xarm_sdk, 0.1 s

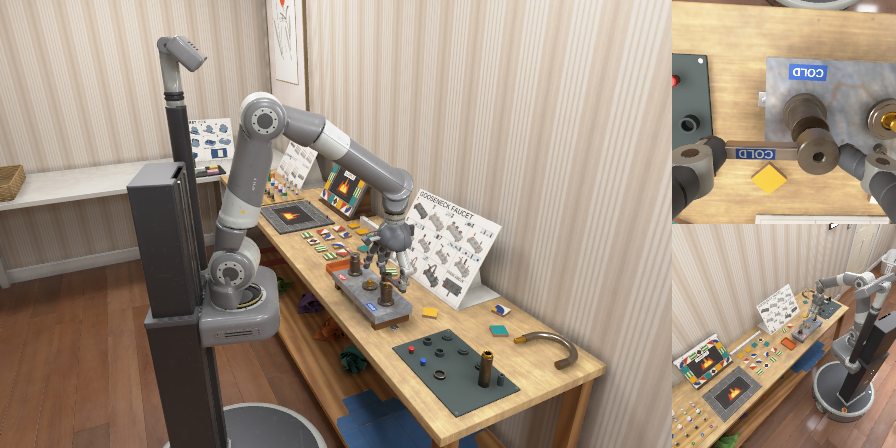R 499 31 164, 0 2 -100, -28 96 2, 82, tips 0 -55 176, 30 100 175, 0 50 178, -30 97 176. Base. Camera 159 -1099 822, 14 91 -39, 99 -16 -1
arm.set_servo_cartesian([498.5, 31.1, 164.4, 179.0, 0.4, -164.0])
arm.set_gripper_position(459)
arm.move_thumb(0.0, -55.4, 175.8)
arm.move_index(30.3, 99.9, 174.5)
arm.move_middle(0.0, 50.2, 178.1)
arm.move_ring(-30.3, 97.1, 175.8)
base.move(0.0, 0.0, 0.0)

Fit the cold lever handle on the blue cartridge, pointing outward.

arm.set_servo_cartesian([498.5, 31.2, 154.6, 179.1, 0.9, -164.6])
arm.set_gripper_position(376)
arm.move_thumb(0.0, -39.6, 174.3)
arm.move_index(30.3, 99.6, 174.7)
arm.move_middle(0.0, 26.3, 174.2)
arm.move_ring(-30.3, 96.8, 175.9)
